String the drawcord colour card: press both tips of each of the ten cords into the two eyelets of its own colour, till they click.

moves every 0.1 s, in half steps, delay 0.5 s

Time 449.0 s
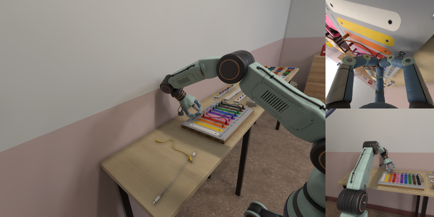C525 R543608457564577503469523592004t500489633i506504631m490506633e561533397

R498502499t500507495i501499502m508493493
Ri501499501m507494493
R500502500m508494493
Rt500508494i499499500m509493492
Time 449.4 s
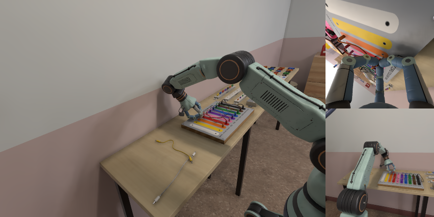C525 R543612458561580500467525591004t500489633i506504631m490506633e562533398

Ri498498499m510492491
hold
hold
Ri498499500
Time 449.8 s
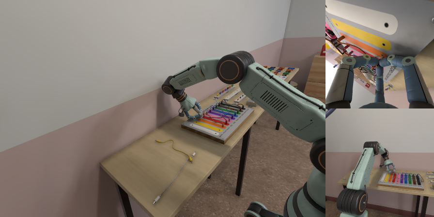C525 R543612458561580500467525591005t500489633i507504631m490506633e561534398

hold
hold
hold
R500498500
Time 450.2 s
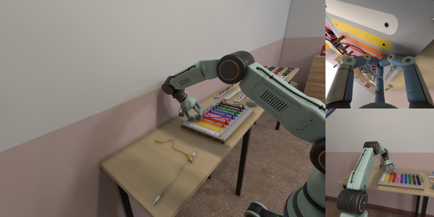C525 R543612458561580500467525591004t500489633i507503631m490506633e561533398

R500496500499500502500
R502496497495500504500i500500501m509493491
R506498492494500506500t500506496m508494493
R504502493
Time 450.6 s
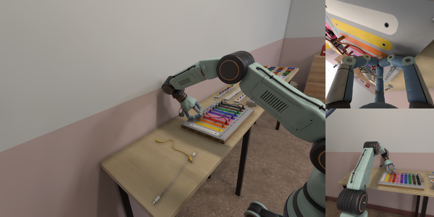C525 R543612458561580500467525591004t500489633i507503631m490506633e561533398

hold
R500506500498500499500
R500506500
hold
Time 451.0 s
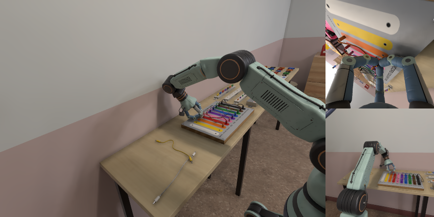C525 R544612457559581499467526591004t500489633i507503631m490506633e562533398

hold
R499502502501500503500i500501501
R496502502t500506495m508493492
R494500501
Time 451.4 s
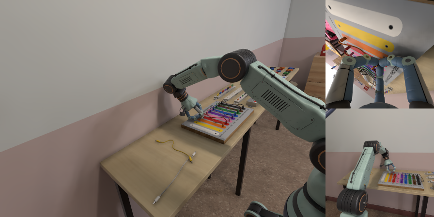C525 R544612457559581497466527590004t500489633i507503631m490506633e563532398

R493500500m508494493
R493502500m508493492
R494502498501500503500t500507495i498499500m509492492
R497502498499500504500i493496494m509492492
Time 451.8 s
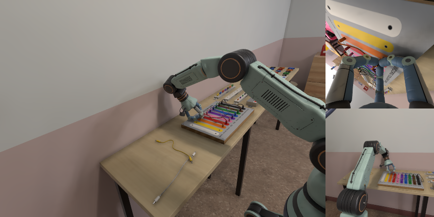C525 R544613457558582498466527590004t500489633i507503631m490506633e563532398

R498504499500500507500i495497496
R499504502502500508500
R502502504502500508500i498499499m510492491
R502502504500500507500
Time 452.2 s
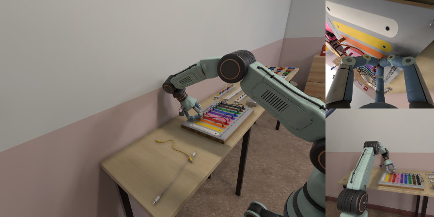C525 R543613457558582498466526590005t500489632i507504632m490506632e562533398

R502502501500500507500t500507496i500499500m509493492
R501504498500500507500t500506497i501500501m508493493
R499504497500500507500t500507496i499500500m508492492
R498504499501500506500t500508495i498499499m509492492
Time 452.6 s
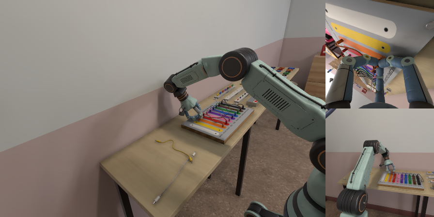C525 R542613457553585498465524591003t500489632i505503630m490506633e564530397

R498502499499500504500m510491491
hold
R500504500501500503500
hold
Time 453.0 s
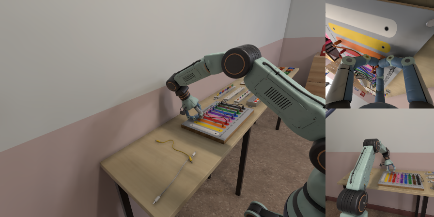C525 R543613457549587498464522591003t500489632i505503630m490507632e565528397

hold
hold
hold
hold
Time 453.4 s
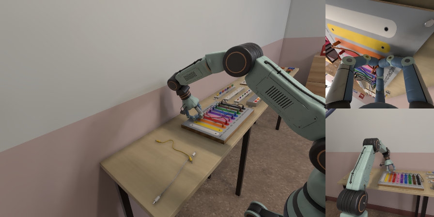C525 R542614457546589499463521591003t500489632i505503630m490507632e566527396

hold
Ri499499500
Rt500506496m508493493
Rt500502499i499500500m503497498
Rt500499500i501500500m499500500
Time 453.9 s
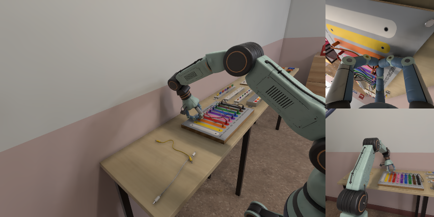C525 R542614457546589499463520591003t500489632i505503630m490507632e567527396

Rt500497500i503502500m497502500
Rt500495500i505503500m496503500
Rt500493500i508505501m494503500
Rt500495500i508504502m496501500
Rt500498500i507504503m498500500
R500500500500502500500i507504503
R502500501505516511500i507504503
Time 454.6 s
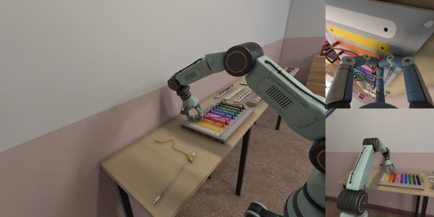C525 R542614457546589499463520591006t500487633i506503630m489507633e567527396

R503498502509534523500i507504503
R507494500510544528500i506504503
R507494500512546529500i501501501
R506494499512544529500i498499500
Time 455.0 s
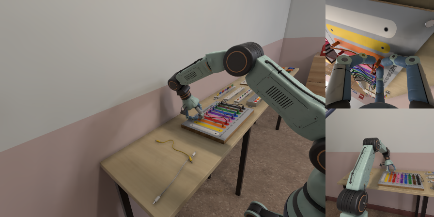C525 R542614457545589499463520591018t500481633i512507630m484509633e567527396

R506494499511544531500i497498499
R506494499511544531500
R507494500512542529500
R506496499507528519500
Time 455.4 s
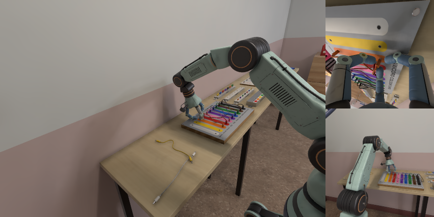C525 R543613457532595496481511598023t500481633i519511633m484509633e571522395

R503498499503510507500
hold
hold
R499500502t500504500i496498500m504498500
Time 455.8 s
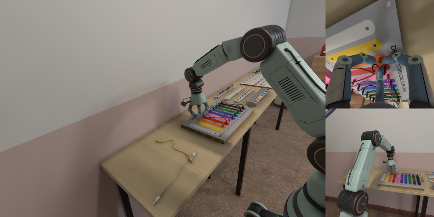C525 R543612457509600497513502599021t500481633i517510633m484509633e579514391

R498500503t500505500
Ri495498500m504497500
Rt500504500i495497500m504497500
Rt500504500i495497500m504497500
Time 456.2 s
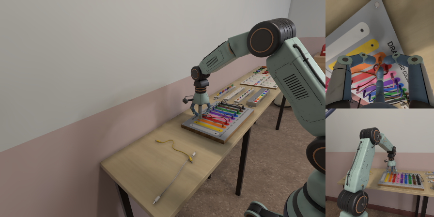C525 R544612457500600500526500597021t500481633i516509633m484509633e582511389

R499500502t500504500i495497500m505498500
R497502501t500499500i498498500m505498500
R497506501t500503498i495497496m505498497
R500510500t500511492i485491487m514492488
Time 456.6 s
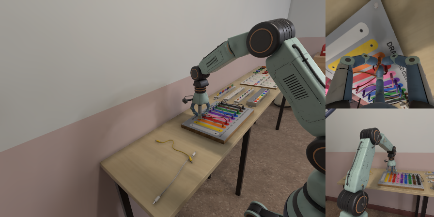C525 R543612457500600500525500597010t500487633i511507633m488506633e582511389

R500512500t500518487i478487478m521488479
R500512500t500519485i476486475m523487476
R500514500
R500518500
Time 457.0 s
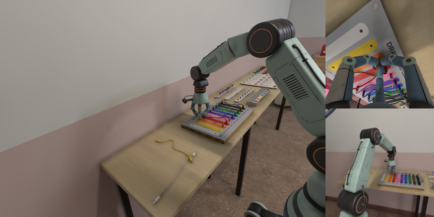C525 R543612458500600500525500597005t500488633i509505633m492504633e582512389

R500518500
R500516500
R500518500
hold
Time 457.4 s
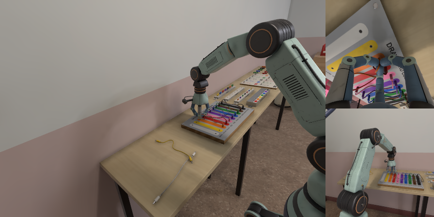C525 R543612458500600501525499597003t500489632i508505632m492505632e582512389

hold
R499510502t500516488i478487479m520488480
R499502502t500507494i490494490m510494490
R500500500t500495499i504502498m495502498
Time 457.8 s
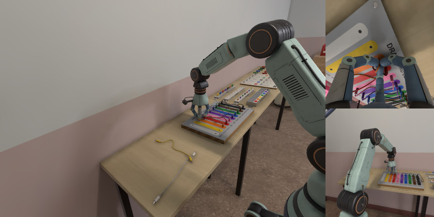C525 R543614457500600501525499597003t500489632i508505632m492505632e582512390

R500498500t500490501i510505500m490506500
R500492500t500489502i511506502m488507502
R500488500t500493501m492505502
R498480499t500498500i503502501m497502501
R495468497t500501500
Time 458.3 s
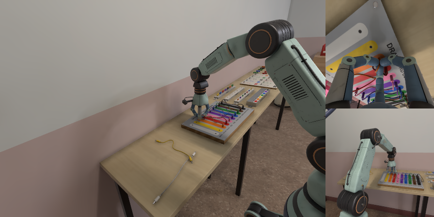C525 R543614458500600500525500597004t500489631i508505631m492505631e582512390

R483454489502500504500i499500500
R469448475506498506500
R444460454508496510500
R422480437512494515500
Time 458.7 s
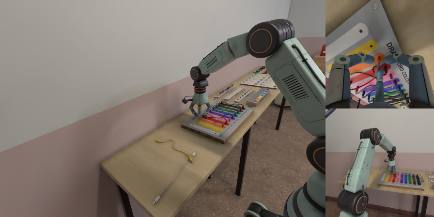C525 R543611457500600500525500597027t500478632i518510633m481511632e582511389

R410494429516494520500
R409500428516494523500
R410502426518492524500
R410502426520492525500
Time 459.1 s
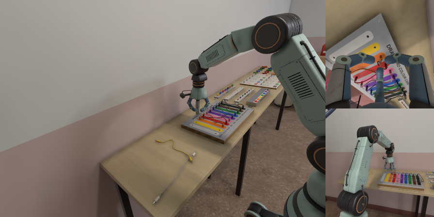C525 R538602454497600503524498597026t500480633i518510633m481511632e583508384

R412500427518492524500
R413502428517492521500
R422510437516494520500
R434518447513496516500
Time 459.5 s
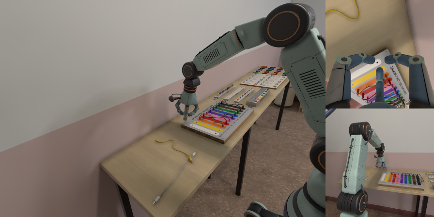C525 R518600438482597515521489597025t500480633i518510633m482511632e584503374

R453532462509496511500
R469542477506496509500
R485540490503498507500
R496530495
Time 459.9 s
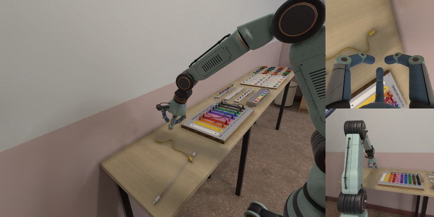C525 R496601422464589528518478596025t500480633i518510633m482511632e583501367

R499516497
hold
hold
hold
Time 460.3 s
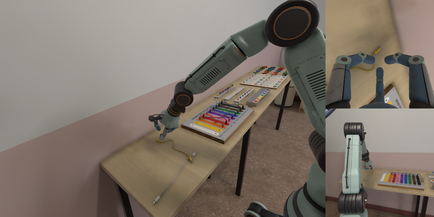C525 R489608416458585531518474595025t500480633i518510633m482511632e579503367

R492510509502500501500t500502499i497498499m503498499
R480524516t500509495i488493492m512493492
R474536521500498500500t500503499i496497498m504497498
R475538520t500509495i488493492m512493492
R487532513t500497503i505503504m496502504
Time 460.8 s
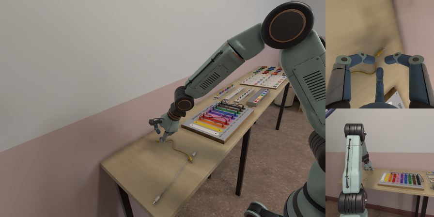C525 R488611416458585532518474595025t500480633i518510633m482511632e577504368

R495524504
R499512502
R500504500
Rm498501502
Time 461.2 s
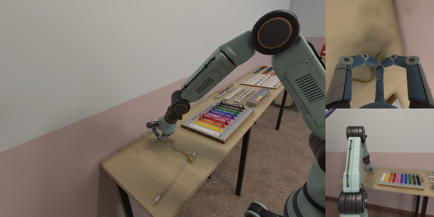C525 R484616419457585532517473595011t500485630i510506629m489506628e573507370

Rt500498501m498501502
Rt500505501i496498500m503498501
hold
Rm504497500
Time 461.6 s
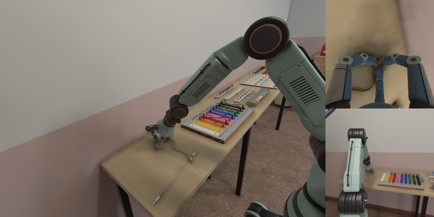C525 R483620420457585532517473595017t500484632i514508632m486508631e569510372

Rt500505500i496498500m504497500
Rt500500499i496498501m500499500
Rt500499499i496498500
Rt500501499i500499500m501499499
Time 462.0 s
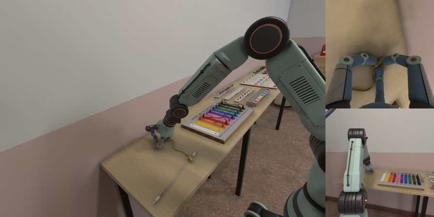C525 R483620420457585532517473595012t500487633i513508632m488507633e569510372

Rt500504498i499499498m504497497
Rt500505498i497498497m506496496
Rt500505497i496498497
Rt500504498i498499499m504496497
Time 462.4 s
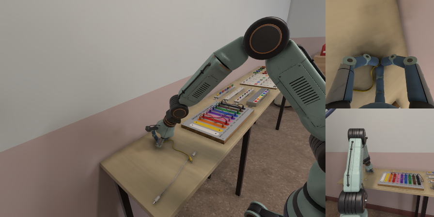C525 R483620420457585532517473595007t500488633i509506633m490507633e569510372

Rm504495497
Ri501501502
Rt500504497i500500501m504494496
Rt500505497
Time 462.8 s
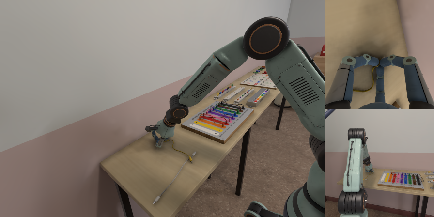C525 R483621420457585532517473595004t500489633i507504630m491507633e569510372

Rm505494495
hold
hold
Rm505493495
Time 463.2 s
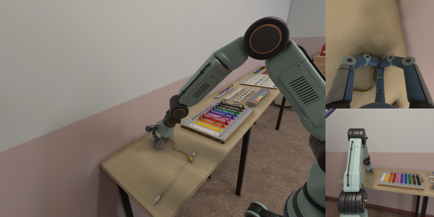C525 R483621420457585532517473595004t500489633i506504630m491507633e569510372

R499500502t500506495i498499499m506492494
R499492502t500508494i496498498m508491492
R500484500t500506496i498499500m506492494
R501474498i500500502m506493494
R500468500i501501502
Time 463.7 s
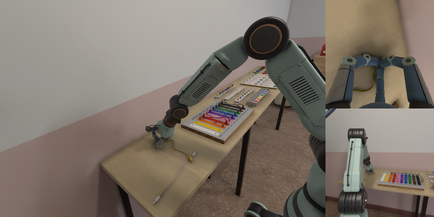C525 R483621420457585532517473595004t500489633i506504630m491507633e569510372

R500462500t500506495
R502460497
R512460486496500495500
R524458475493500493500
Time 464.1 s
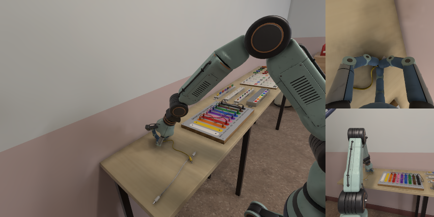C525 R483618420457585532517473595003t500489633i505503629m490506633e570509372

R534446463493500493500
R545434450492500490500
R554424440492500490500t500507495i499499501m508492493
R561422433491500492500t500508494i498498500m508492492
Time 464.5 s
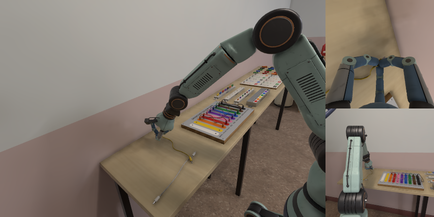C525 R484609419458586531517474595004t500489633i506504630m490506633e575505369

R566426426491498492500i497498499m509491491
R570432424491498492500
R571438422494500491500i498499500
R570436424494500491500i499499501
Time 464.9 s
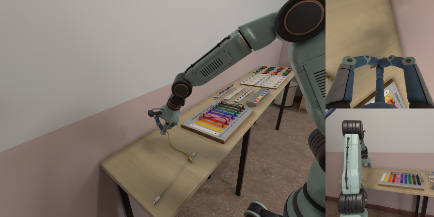C525 R492598410463589526515478596004t500489633i506504630m490506633e583500364

R558428438491500492500
R540422457491500492500
R521422476494500491500
R506428492494500494500
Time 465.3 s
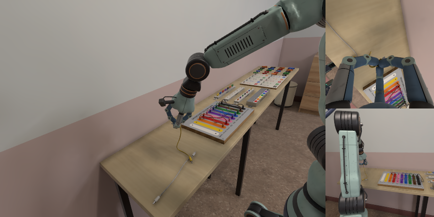C525 R506582394467592521513482598003t500489633i505503629m490506633e602493356

R493442510494500494500t500509493i500500502
R483452522496500495500i501500502
R474456536496500495500t500508493m508492492
R466458547t500507494i502501502m507493493
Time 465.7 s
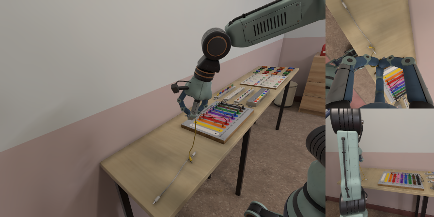C525 R518566382472595517512487598003t500489633i505503630m490506633e618492352

R458470561497500498500
R453484567497504498500
R451494571496514499500
R452502569493524503500t500508494i499499501m508492492
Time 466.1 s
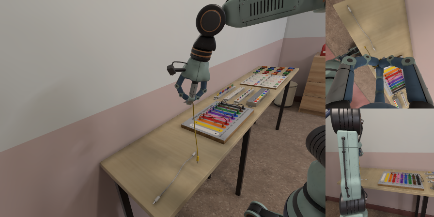C525 R516554384476596513512489599003t500489633i505503630m490506633e616492352

R454514566491536506500t500509493i498499500m509491491
R458524563490548508500
R465530553487556508500
R474534540486560510500
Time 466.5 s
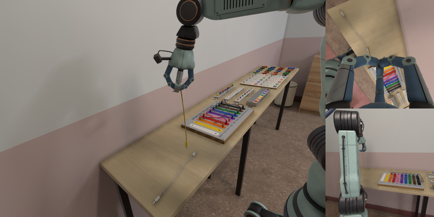C525 R507548397478597511514492599004t500489633i507504630m490506633e603493356

R480536527485566512500
R491540518485570512500
R502552508482574512500
R521558504480576516500
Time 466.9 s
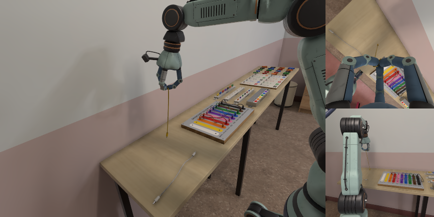C525 R497552413477597509548503588004t500489633i507504631m490506633e586499364

R556554506479578517500
R589542511477580516500
R604536513475578517500
R607536516473576518500
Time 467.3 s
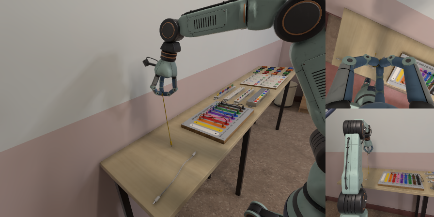C525 R494560417474596510581516557004t500489633i507504631m490506633e584500366

R608538514473576518500
R605542512473574518500
R599552513472570520500
R595562512472566520500
